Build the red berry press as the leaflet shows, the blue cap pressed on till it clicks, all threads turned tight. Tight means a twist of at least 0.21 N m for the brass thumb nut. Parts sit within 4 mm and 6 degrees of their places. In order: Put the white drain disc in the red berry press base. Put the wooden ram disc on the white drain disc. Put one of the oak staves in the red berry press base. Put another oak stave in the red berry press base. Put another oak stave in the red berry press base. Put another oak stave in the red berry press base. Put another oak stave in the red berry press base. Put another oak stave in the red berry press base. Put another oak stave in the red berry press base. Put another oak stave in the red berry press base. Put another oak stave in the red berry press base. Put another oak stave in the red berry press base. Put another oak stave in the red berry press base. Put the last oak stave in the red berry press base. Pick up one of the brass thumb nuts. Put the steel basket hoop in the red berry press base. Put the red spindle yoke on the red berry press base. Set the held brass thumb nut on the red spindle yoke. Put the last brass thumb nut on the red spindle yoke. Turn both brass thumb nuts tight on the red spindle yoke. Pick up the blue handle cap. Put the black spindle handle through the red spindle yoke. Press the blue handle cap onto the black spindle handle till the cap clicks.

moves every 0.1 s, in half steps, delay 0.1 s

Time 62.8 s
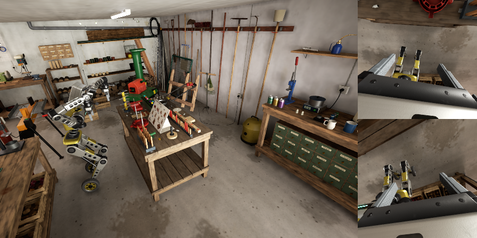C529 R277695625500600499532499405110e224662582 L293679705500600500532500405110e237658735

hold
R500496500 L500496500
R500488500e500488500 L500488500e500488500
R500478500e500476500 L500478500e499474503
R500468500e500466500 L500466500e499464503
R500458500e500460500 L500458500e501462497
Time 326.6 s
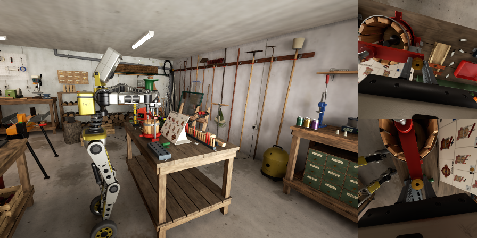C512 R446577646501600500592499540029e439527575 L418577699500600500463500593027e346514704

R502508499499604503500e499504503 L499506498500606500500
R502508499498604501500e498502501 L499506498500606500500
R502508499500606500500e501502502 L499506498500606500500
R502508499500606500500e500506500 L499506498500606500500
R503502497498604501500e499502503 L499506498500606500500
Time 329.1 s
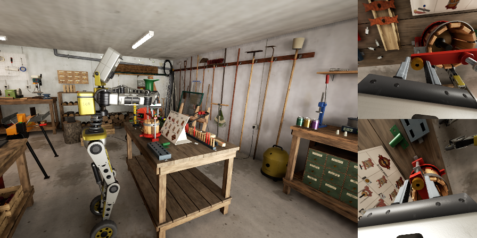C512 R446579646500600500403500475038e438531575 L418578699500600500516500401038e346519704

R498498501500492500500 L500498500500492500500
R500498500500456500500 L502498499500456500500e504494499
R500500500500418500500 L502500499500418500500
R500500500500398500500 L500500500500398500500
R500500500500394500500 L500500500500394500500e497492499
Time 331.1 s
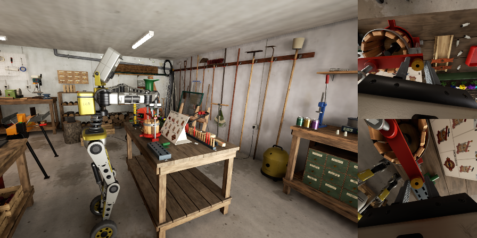C512 R446578646500600500590500544038e438528575 L418578699500600500464500593038e346515704

R498500501499392498500e500494500 L500500500500392500500
R500500500499392498500 L502498499500392500500
R501500502500394500500 L500500500500394500500
R500502500500394500500 L500502500500394500500
R500500500500394500500e501494497 L500500500500394500500
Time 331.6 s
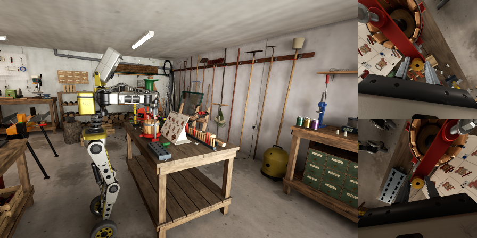C512 R446578646500600500513500599038e438527575 L418578699500600500402500521038e347512703

R500500500500394500500 L500498500500394500500
R502500499500392500500 L500500500500394500500
R500500500500392500500 L500500500500392500500e501490497
R500500500500400500500 L500500500500400500500
R500500500500438500500 L500500500500438500500
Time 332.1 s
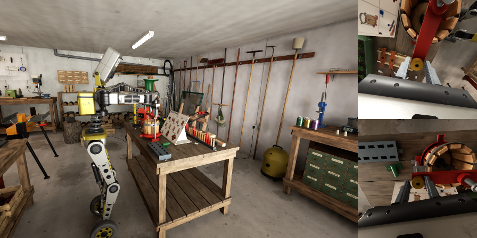C512 R446578646500600500431500573038e438527575 L418578699500600500422500438038e347511703

R500500500500476500500 L500500500500476500500
hold
L500500500
R500500500500502500462 L500500500500502500462
hold
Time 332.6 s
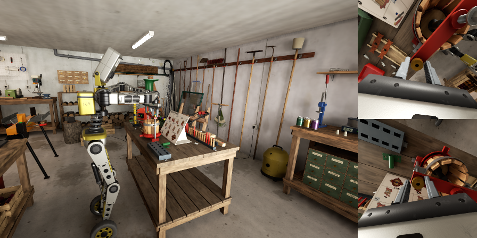C512 R446578646500600500414500550038e438527575 L418578699500600500442500418038e347511703

hold
hold
R504500499499508498500 L497500499500508500500
R504500499499544498500e501492497 L497500499500544500500
R503500497499584498500 L497500499500582500500
